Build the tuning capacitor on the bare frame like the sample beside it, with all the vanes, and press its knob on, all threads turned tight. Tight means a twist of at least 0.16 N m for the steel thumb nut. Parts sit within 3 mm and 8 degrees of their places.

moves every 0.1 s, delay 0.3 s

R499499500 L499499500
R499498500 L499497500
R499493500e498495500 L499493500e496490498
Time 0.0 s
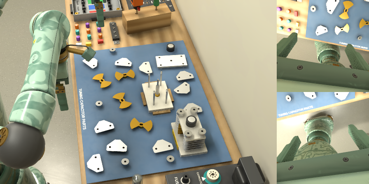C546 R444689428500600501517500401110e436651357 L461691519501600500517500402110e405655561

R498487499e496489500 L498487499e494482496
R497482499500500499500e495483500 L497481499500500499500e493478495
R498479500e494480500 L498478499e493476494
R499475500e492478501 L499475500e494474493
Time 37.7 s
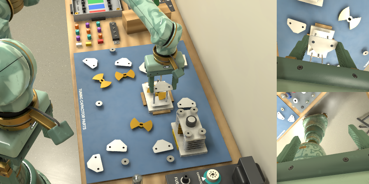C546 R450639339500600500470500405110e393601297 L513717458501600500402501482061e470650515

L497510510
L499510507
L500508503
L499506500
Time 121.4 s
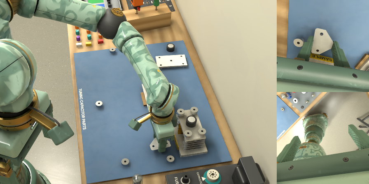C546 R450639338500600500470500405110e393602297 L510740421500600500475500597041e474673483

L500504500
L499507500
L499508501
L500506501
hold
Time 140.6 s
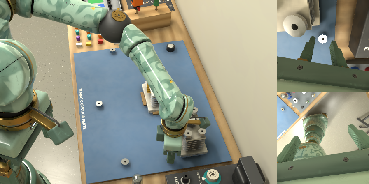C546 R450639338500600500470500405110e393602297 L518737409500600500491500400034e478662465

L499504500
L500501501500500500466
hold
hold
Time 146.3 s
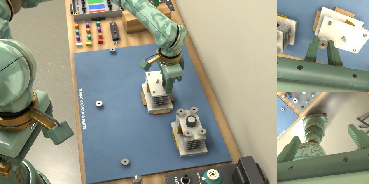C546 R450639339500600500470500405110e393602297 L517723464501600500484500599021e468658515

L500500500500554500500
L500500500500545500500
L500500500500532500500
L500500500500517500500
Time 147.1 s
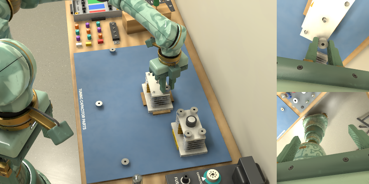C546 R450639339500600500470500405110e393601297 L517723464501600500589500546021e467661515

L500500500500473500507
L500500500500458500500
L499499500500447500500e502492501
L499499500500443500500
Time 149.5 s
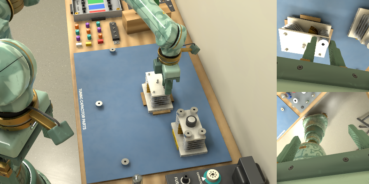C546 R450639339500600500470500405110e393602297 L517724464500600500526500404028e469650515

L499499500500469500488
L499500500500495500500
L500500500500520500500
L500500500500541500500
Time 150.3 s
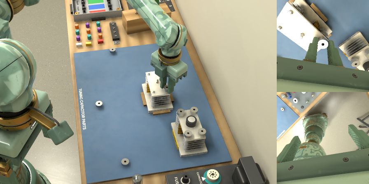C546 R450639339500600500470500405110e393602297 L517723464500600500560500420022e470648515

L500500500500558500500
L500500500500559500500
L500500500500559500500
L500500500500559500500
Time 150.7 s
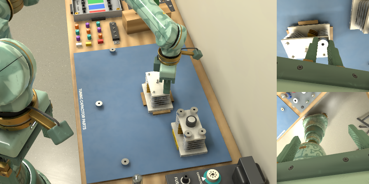C546 R450639339500600500470500405110e393601297 L517723464500600500476500403022e469650515

L500500500500559500500
L500500500500558500500
L500500500500558500500e500502500
L500500500500558500500
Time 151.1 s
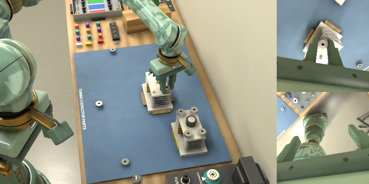C546 R450639339500600500470500405110e393601297 L517724464500600500409500459022e469653515

L500500500500558500500
L500500500500558500500
L500500500500559500500
L500500500500558500500
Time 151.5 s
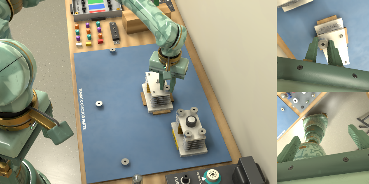C546 R450639338500600500470500405110e393602297 L517724464501600500411500545022e468655515

L500500500500559500500
L500500500500558500500
L500500500500558500500
L500500500500559500500e499502500
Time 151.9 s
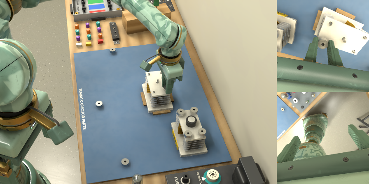C546 R450639339500600500470500405110e393602297 L517724464501600500480500598022e468658515

L500500500500557500500
L500500500500546500500
L500500500500531500510
L500500500500505500507
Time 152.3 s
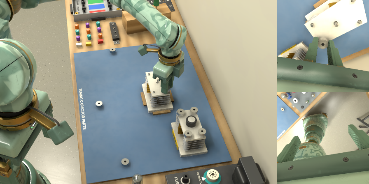C546 R450639339500600500470500405110e393602297 L517724464500600500564500577022e467660515

L500500500500480500500
L500500500500460500500
L500500500500447500500
L500500500500442500500
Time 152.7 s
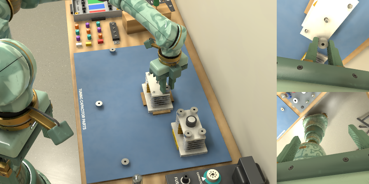C546 R450639339500600500470500405110e393602297 L517724464500600500583500556022e467661515

L499500500500442500500
L499500500500442500500
L500499500500441500500e502492500
L499499501500441500500
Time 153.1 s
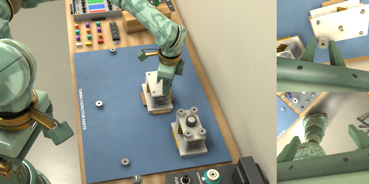C546 R450639339500600500470500405110e393602297 L517724463500600500528500596029e467659515

L500499501500442500500
L499500500500442500500
L499500499500442500500
L499500500500441500500
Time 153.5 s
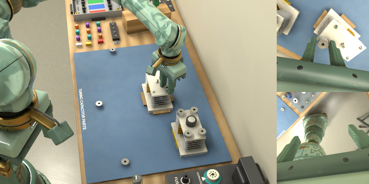C546 R450639338500600500470500405110e393601297 L517724464501600500442501582029e468657516

L500499500500441500500
L500499500500442500500e503493498
L500499500500442500500
L500499500500442500500
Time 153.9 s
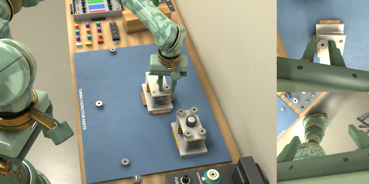C546 R450639339500600500470500405110e393602297 L517724464501600500400501506029e468655515

L499500500500441500500
L499500500500441500500
L499499500499442500500
L500499500499442500500e502493499
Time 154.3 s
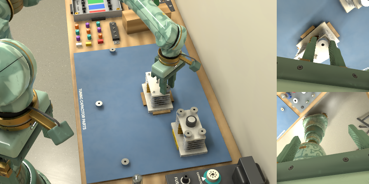C546 R450639338500600500470500405110e393602297 L517724464501600500432501426029e469652515

L500500500500442500500
L500500500500441500500
L499499500500444500500
L499499501500454500500
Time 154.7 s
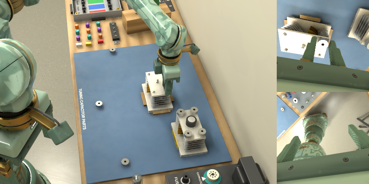C546 R450639339500600500470500405110e393602297 L517724463500600500527500404029e469650515

L499500500500467500500
L500500500500483500500
L500499500500495500500
hold
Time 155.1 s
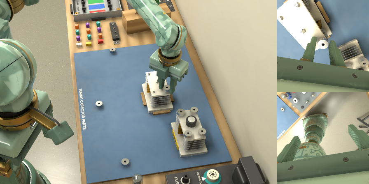C546 R450639339500600500470500405110e393602297 L517724464500600500586500449029e470648515

hold
L500499500500513500488
L500499500500527500500
L500500500500541500500e499501501
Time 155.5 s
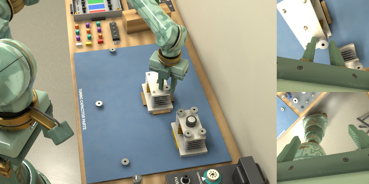C546 R450639338500600500470500405110e393602297 L517724464500600500590500457029e470648514

L500500500500553500500
L500500500500557500500
L500500500500558500493
L500500500500558500504
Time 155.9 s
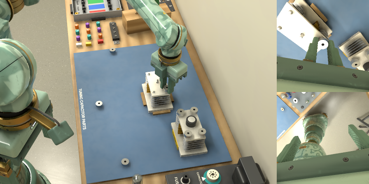C546 R450639339500600500470500405110e393602297 L517724464500600500560500420022e470648514

L500500500500559500500
L500500500500559500500
L500500500500558500500
L500500500500558500500e499501501
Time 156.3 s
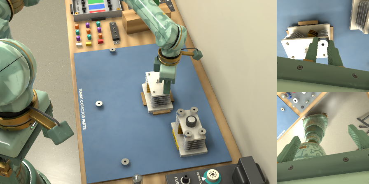C546 R450639339500600500470500405110e393602297 L517724464500600500476500403022e469651515

L500500500500559500500
L500500500500558500500
L500500500500558500500
L500500500500558500500
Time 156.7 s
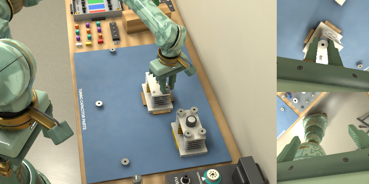C546 R450639339500600500470500405110e393602297 L517724464501600500409501459022e469653515

L500500500500559500500
L500500500500559500500
L500500500500558500500
L500500500500558500500
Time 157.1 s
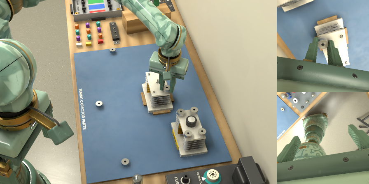C546 R450639339500600500470500405110e393602297 L517724464501600500411501545022e468655515

L500500500500558500500
L500500500500559500500
L500500500500559500500e499503500
L500500500500558500500
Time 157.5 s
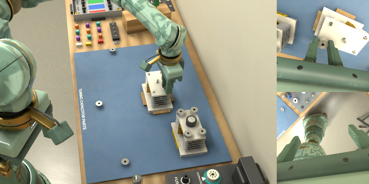C546 R450639339500600500470500405110e393602297 L517724464501600500479501598022e467658516

L500500500500557500500
L500500500500546500500
L500500500500531500510
L500500500500505500507
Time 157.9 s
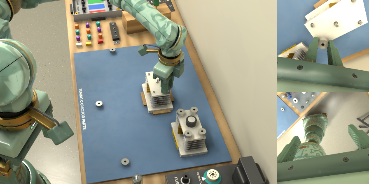C546 R450639339500600500470500405110e393602297 L517724464500600500563500577022e467660515

L500500500500480500500
L499500500500460500500
L499499500500447500500e502492501
L500499500500443500500
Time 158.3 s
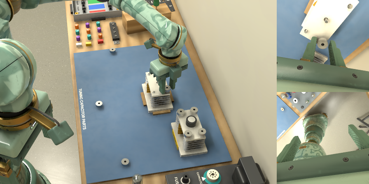C546 R450639339500600500470500405110e393602297 L517724464500600500583500556029e467661515

L500499500500442500500
L499500500500441500500
L499500500500441500500
L499499501501442500500
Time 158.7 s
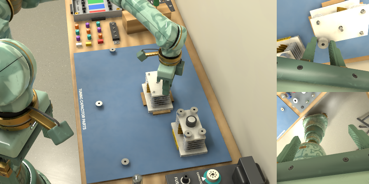C546 R450639338500600500470500405110e393602297 L517724463500600500518500598029e467659515

L500499500500442500500
L500500500500441500500
L500500500500441500500
L499499500500442500500e502493499
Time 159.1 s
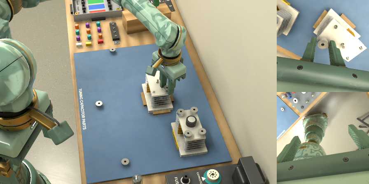C546 R450639339500600500470500405110e393602297 L517724464501600500434500575029e468657515

L499499500500442500500
L500499500500442500500
L499500500500442500500
L500499500500441500500
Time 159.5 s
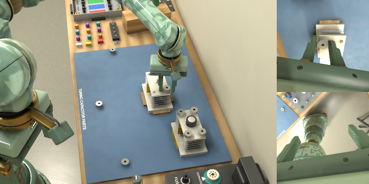C546 R450639339500600500470500405110e393602297 L517724463501600500400501495029e468655515

L499500501500441500500
L499500500500441500500e502492499
L500499500500441500500
L500499500500442500500
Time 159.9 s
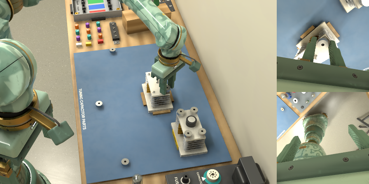C546 R450639339500600500470500405110e393602297 L517724464501600500441501419029e469653515

L499500500499442500500
L500500500500442500500
L500499500500444500500
L499499500500454500500
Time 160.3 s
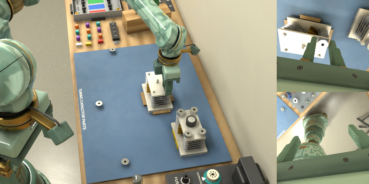C546 R450639338500600500470500405110e393602297 L517724463500600500516500401029e470650515

L499499500500469500488
L499500500500495500500
L500500500500520500500
L500500501500540500500e500502500
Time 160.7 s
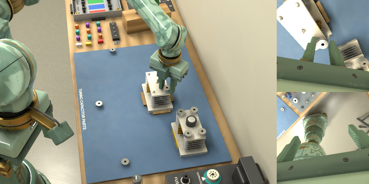C546 R450639338500600500470500405110e393602297 L517724464500600500586500448029e470648514

L500500501500553500500
L500499500500558500500
L500499500500558500500
L500499500500558500500
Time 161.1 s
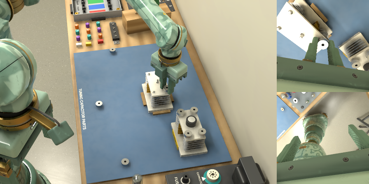C546 R450639338500600500470500405110e393602297 L517724464500600500560500420022e470649514

L500499500500558500493
L500499500500559500504
L500499500500559500500e499502501
L500499500500558500500
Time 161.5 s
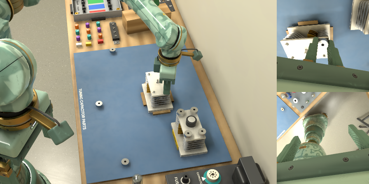C546 R450639339500600500470500405110e393602297 L517724464500600500487500401021e469651515

L500499500500558500500
L500499500500559500500
L499499500500558500500
L499499500500558500500
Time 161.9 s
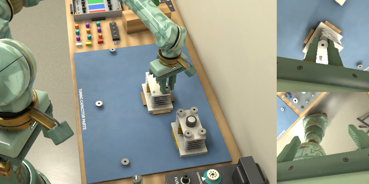C546 R450639339500600500470500405110e393602297 L517724464500600500409501459021e469653515

L500499500500558500500
L500499500500559500500
L500499500500559500500e499502500
L500499500500558500500
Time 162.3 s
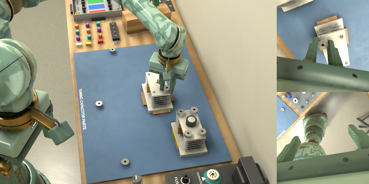C546 R450639339500600500470500405110e393602297 L517724464501600500411501545021e468656515

L500499500500559500500
L499499500500558500500
L499499500500558500500
L500499500500559500500
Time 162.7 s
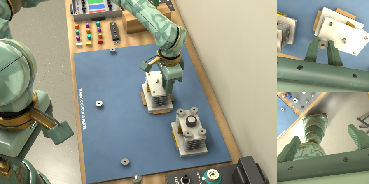C546 R450639339500600500470500405110e393601297 L517724464501600500480500598021e468658515

L500499500500557500500
L500499500500546500500
L500499500500533500500
L499499500500517500500
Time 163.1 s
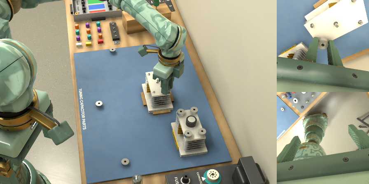C546 R450639339500600500470500405110e393602297 L517724464501600500555500583021e467660515

L499499500500505500500
hold
hold
L500499500500489500510e502495500
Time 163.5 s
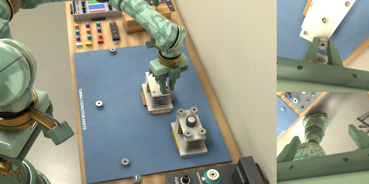C546 R450639339500600500470500405110e393601297 L517724464500600500589500545021e467662515

L500499500500475500507
L499499500500461500500
L499500500500451500500
L500500501500447500500
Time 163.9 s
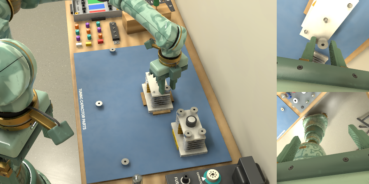C546 R450639339500600500470500405110e393602297 L517724464500600500583500555031e467661515

L500500501500446500500
L499499500500446500500
L499499500500446500500
L500500500500446500500
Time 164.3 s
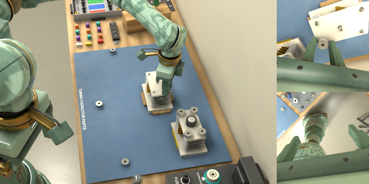C546 R450639339500600500470500405110e393602297 L517725464500600500524500597028e467659515

L500500500500446500500
L499499500500445500500e503492499
L499499500500445500500
L500499500500446500500
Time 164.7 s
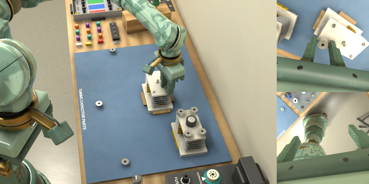C546 R450639339500600500470500405110e393602297 L517725464501600500445501583028e468658515

L500499500500447500500
L499499500500446500500
L499500500500446500500
L500500500500446500500
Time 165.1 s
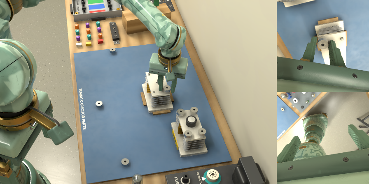C546 R450639339500600500470500405110e393602297 L517724464501600500401501515028e468655515

L500499500499446500500
L499500500500446500500
L499500500500446500500e502492499
L500499500500446500500
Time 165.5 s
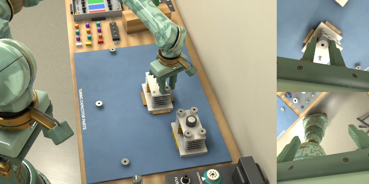C546 R450639339500600500470500405110e393602297 L517724463501600500422501437028e469654515

L500499501500446500500
L499500500499446500500
L499499500499448500500
L499499500500457500500
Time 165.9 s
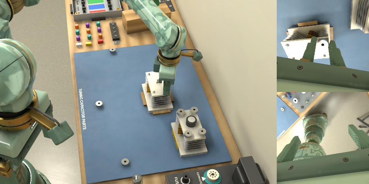C546 R450639338500600500470500405110e393602297 L517724464501600500484500401028e469651515

L500500500500471500472
L500500500500496500500
L500499501500520500500
L500499501500540500500
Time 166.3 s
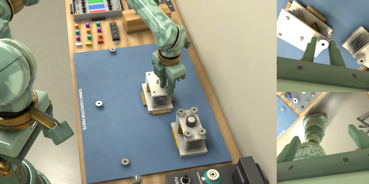C546 R450639339500600500470500405110e393602297 L517724463501600500560500420025e470649515

L500499500500553500500
L500499500500558500500e500504499
L500500500500558500500
L500500500500559500500
